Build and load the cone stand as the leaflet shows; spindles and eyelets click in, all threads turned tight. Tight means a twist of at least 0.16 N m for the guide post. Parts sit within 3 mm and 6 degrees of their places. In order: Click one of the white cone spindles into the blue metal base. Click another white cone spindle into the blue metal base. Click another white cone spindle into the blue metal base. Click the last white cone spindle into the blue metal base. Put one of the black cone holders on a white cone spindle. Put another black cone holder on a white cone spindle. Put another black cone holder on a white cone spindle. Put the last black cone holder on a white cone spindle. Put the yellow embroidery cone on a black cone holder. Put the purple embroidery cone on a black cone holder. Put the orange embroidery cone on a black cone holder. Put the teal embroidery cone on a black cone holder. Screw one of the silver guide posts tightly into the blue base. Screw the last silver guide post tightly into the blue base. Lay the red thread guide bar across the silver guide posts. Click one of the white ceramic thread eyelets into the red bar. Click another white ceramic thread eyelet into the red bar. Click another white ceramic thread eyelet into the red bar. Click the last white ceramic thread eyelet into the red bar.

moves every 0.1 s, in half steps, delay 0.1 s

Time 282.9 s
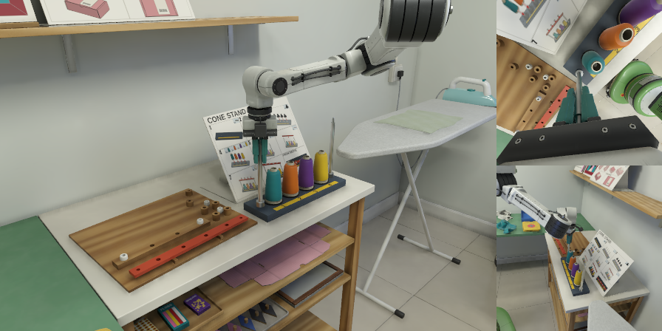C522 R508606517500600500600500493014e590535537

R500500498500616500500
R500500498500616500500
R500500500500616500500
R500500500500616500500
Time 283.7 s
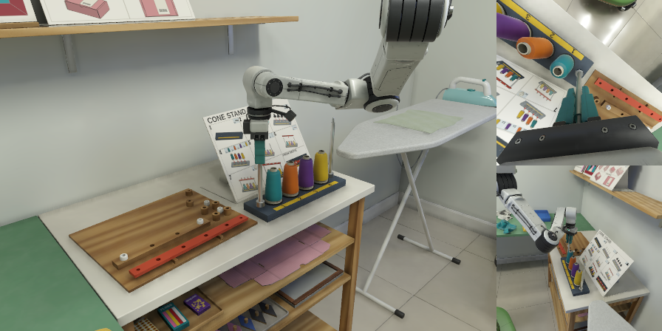C522 R508606517500600500474500403014e592558524

R500500500500616500500e502498502
R500500500500616500500e502494504
R500500500500616500500e500506496
R500500500500616500500e500508494
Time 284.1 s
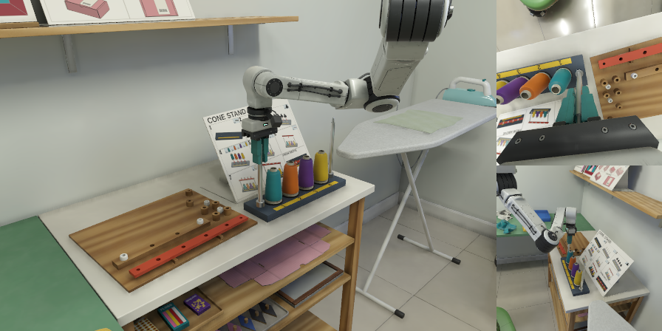C522 R508606517500600500417500445014e592558524

R500500500500616500500e502504498
R500500500500616500500e502502498
R500500500500616500500e500504498
R502500500500608500500e498520484
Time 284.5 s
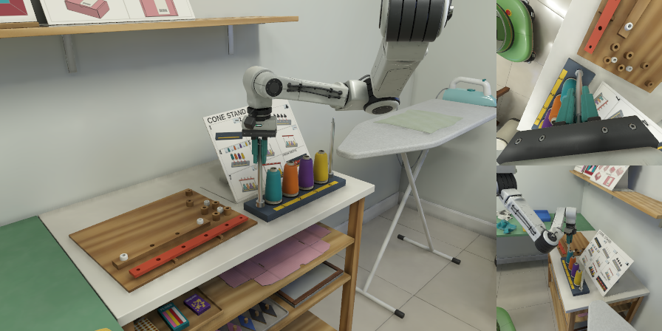C522 R507606517500600500403500524014e592559524

R502500500500570500500
R500500500500530500500
hold
hold
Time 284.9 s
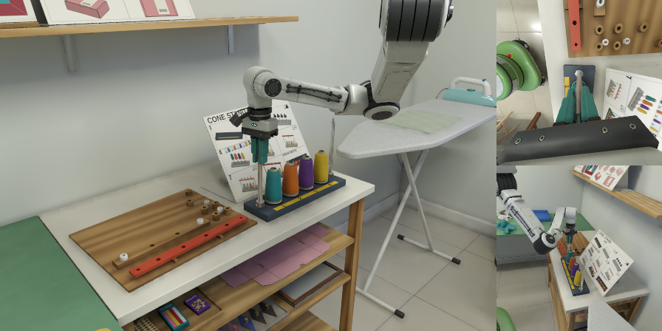C522 R507606517500600500421500562014e592563521

R502500500500498500510
hold
hold
hold
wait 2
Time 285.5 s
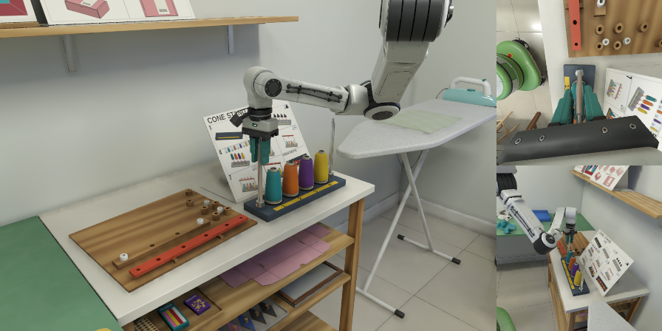C522 R508606517500600500421500561024e592563521

R500500500500494500500
R500500500500458500500e502474520
R500500500500416500500
R500498500500394500500e503442542
R500498498500392500500
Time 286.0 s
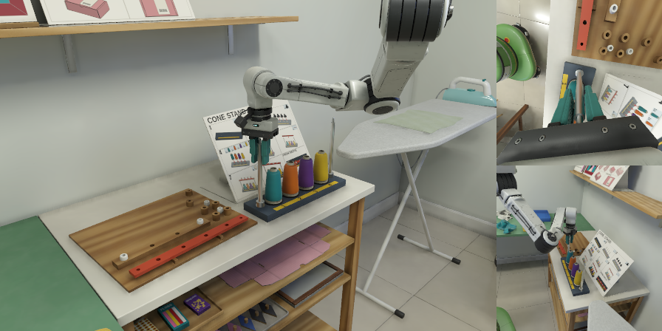C522 R508606517500600500407500536024e593558524

R500498498500392500500e499440536
R500498500500390500500
R500500500500390500500
R500500500498392500500e492446528
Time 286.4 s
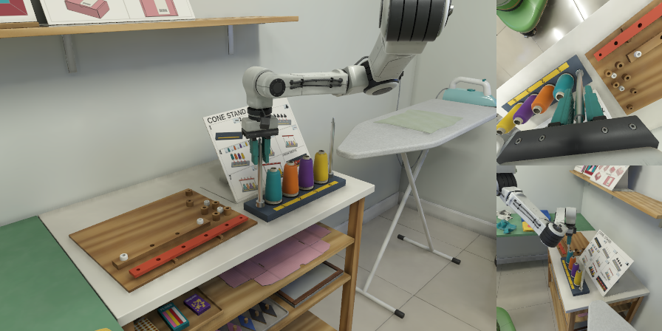C522 R508606517500600500413500451024e592543533

R500498500498392500500
R500498500500390500500
R500498498500390500500e486446520
R500500500500390500500
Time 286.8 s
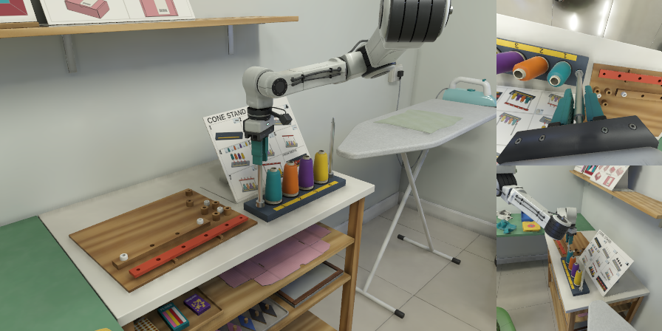C522 R508606517500600500472500404024e589532538

R500500500500392500500
R500500500500392500500e484446516
R500498500500390500500
R500498500500390500500
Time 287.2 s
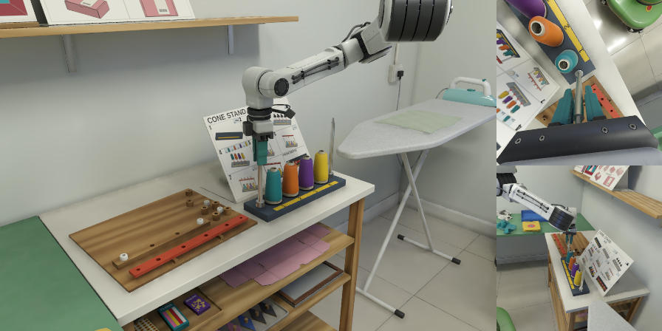C522 R508606517500600500539500408024e587524541

R500500498498392500500
R500500500500392500500
R500498502500390500500
R500498500500390500500e478448506
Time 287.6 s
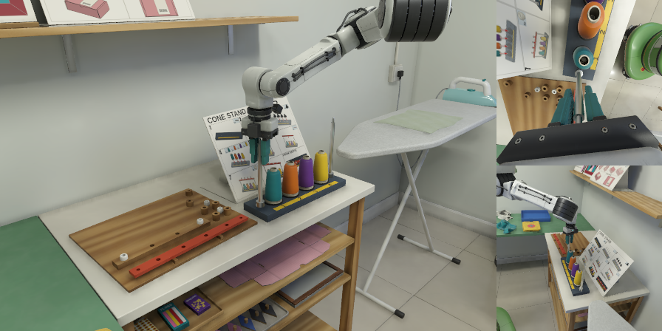C522 R508606517500600500596500471024e582513543

R502498500500392500500
R502500500500390500500
R500498500500390500500
R500500500500390500500e470456498
